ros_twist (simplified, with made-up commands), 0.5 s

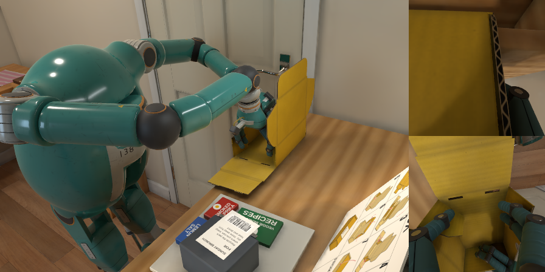R 452 169 934, 4 18 -98, -96 29 1, 76, tips 0 -47 145, 12 44 146, -12 48 147. L 505 355 909, 79 -13 -60, 18 98 3, 4, tips 0 14 144, 12 -7 145, -12 -7 144. Base. Camera 736 -666 1503, -41 76 -51, 90 43 -9

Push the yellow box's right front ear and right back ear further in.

right_twist: {linear: {x: 0.011, y: 0.049, z: 0.000}, angular: {x: -0.09, y: 0.01, z: -0.01}}
right_gripper: {position: 0.044}
right_thumb: {thumb_x: 0.000, thumb_y: 0.050, thumb_z: -0.004}
right_index: {index_x: 0.000, index_y: -0.031, index_z: -0.002}
right_middle: {middle_x: 0.000, middle_y: -0.042, middle_z: -0.002}
left_twist: {linear: {x: 0.000, y: 0.000, z: 0.000}, angular: {x: 0.00, y: 0.00, z: 0.00}}
left_gripper: {position: 0.000}
left_thumb: {thumb_x: 0.000, thumb_y: 0.000, thumb_z: 0.000}
left_index: {index_x: 0.000, index_y: 0.000, index_z: 0.000}
left_middle: {middle_x: 0.000, middle_y: 0.000, middle_z: 0.000}
cmd_vel: {linear: {x: 0.000, y: 0.000}, angular: {z: 0.000}}
